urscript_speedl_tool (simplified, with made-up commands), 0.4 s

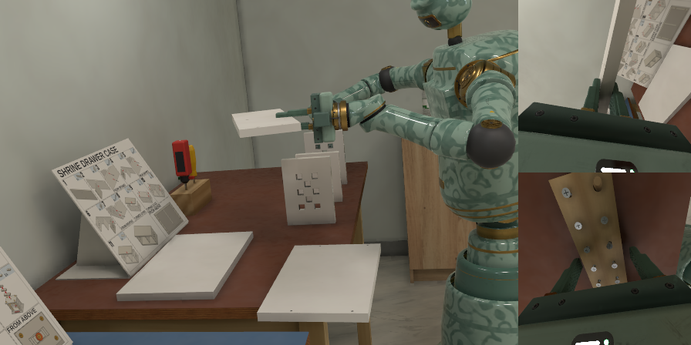R 189 469 2174, 0 100 1, 98 0 -22, 84. L 32 186 1432, -99 -1 15, -1 100 -1, 17. Base. Camera 1297, -2 21 98, 99 11 0

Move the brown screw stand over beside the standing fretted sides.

right: speedl(in_tool([-0.001, -0.002, -0.013, 0.00, 0.00, 0.00]), a=5)
right: rq_move(61)
left: speedl(in_tool([0.000, 0.000, 0.000, 0.00, 0.00, 0.00]), a=5)
left: rq_move(255)
set_base([0.000, 0.000, 0.000])
